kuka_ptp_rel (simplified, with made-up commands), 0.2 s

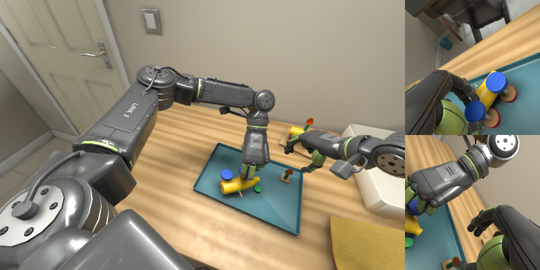R joints 82 32 -81 102 75 -49 11, 501 18 955, 10 15 -98, 49 85 18, 50, tips 15 14 124, 24 79 125, 7 79 126, -10 40 66, -22 39 60. L joints 93 32 -106 80 131 -87 -109, 429 138 881, 0 0 -100, 87 49 0, 29, tips 14 -24 124, 23 -68 125, 4 -69 125, -10 -43 56, -22 -42 51. Torso joints 379. Base. Camera 87 50 1352, 57 44 -69, 61 -79 0

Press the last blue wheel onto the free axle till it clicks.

R: PTP_REL {A1 0.50, A2 -0.20, A3 0.93, A4 -0.24, A5 0.88, A6 -1.10, A7 -0.33}
R: GRIP(49.7)
L: PTP_REL {A1 1.06, A2 -0.28, A3 -1.36, A4 -0.16, A5 1.16, A6 0.34, A7 -0.52}
L: GRIP(14.0)
L: SET_thumb({thumb_x 1.1, thumb_y -0.2, thumb_z -0.3})
SET_torso({t1 -8.8})
